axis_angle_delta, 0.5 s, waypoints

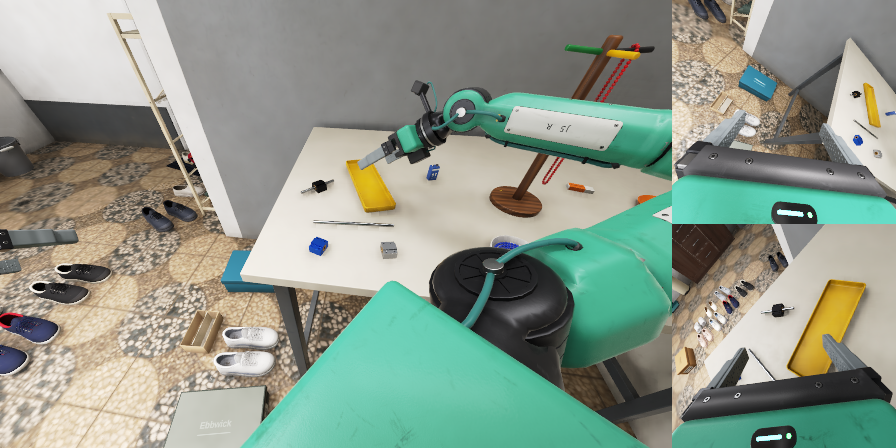R 396 -534 130, 71 19 -68, -1 -96 -28, 110. L 608 54 142, 38 -65 -66, -57 -72 39, 110. Camera 108 -63 433, 49 -54 -68, -74 -67 0

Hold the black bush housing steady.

right position: 0.0 0.1 -2.3; rotation: -0.93 -0.30 0.24 0.1
left position: 0.0 0.1 -2.3
